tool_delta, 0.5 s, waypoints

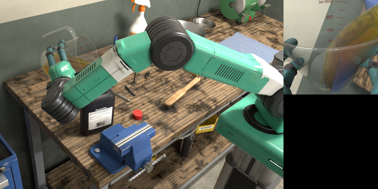R -175 540 840, -14 11 98, 49 87 -3, 111, tips 19 -60 147, 18 67 147, -18 61 147, -18 -56 147. Camera 804, 7 61 79, 99 -12 0

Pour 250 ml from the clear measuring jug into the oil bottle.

R501499500501500501485t500533499i499455502m499450496r499549493
